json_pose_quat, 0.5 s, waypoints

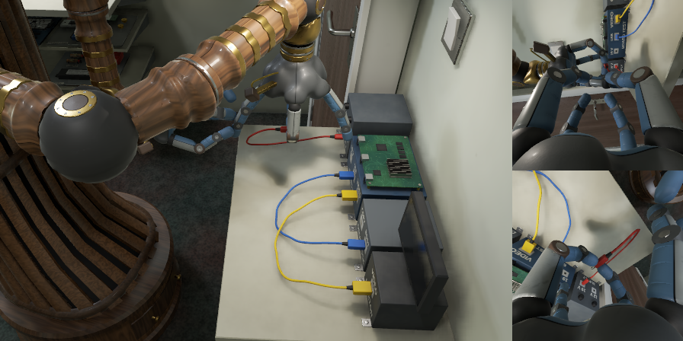R 677 38 98, 0 0 -100, -27 96 0, 6, tips 0 -13 161, 116 0 177, 0 13 161, -116 0 177. L 549 4 138, 96 27 -5, 14 -62 -77, 48, tips 0 34 179, 34 0 178, 0 -34 178, -34 0 179. Camera 832 -670 679, -22 69 -69, 95 31 0
{"right": {"position": [0.677, 0.038, 0.098], "rotation": [0.002, -0.134, 0.991, 0.001], "gripper": 0.006, "thumb": [0.000, -0.013, 0.161], "index": [0.116, 0.000, 0.177], "middle": [0.000, 0.013, 0.161], "ring": [-0.116, 0.000, 0.177]}, "left": {"position": [0.549, 0.004, 0.138], "rotation": [0.378, -0.691, 0.215, -0.578], "gripper": 0.048, "thumb": [0.000, 0.034, 0.179], "index": [0.034, 0.000, 0.178], "middle": [0.000, -0.034, 0.178], "ring": [-0.034, 0.000, 0.179]}}

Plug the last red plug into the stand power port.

{"right": {"position": [0.678, 0.039, 0.098], "rotation": [-0.001, -0.134, 0.991, 0.001], "gripper": 0.000, "thumb": [0.000, -0.002, 0.153], "middle": [0.000, -0.003, 0.148]}, "left": {"position": [0.621, 0.023, 0.133], "rotation": [0.379, -0.690, 0.219, -0.576], "gripper": 0.035, "thumb": [0.000, 0.027, 0.178], "index": [0.027, 0.000, 0.178], "middle": [0.000, -0.027, 0.178], "ring": [-0.027, 0.000, 0.177]}}
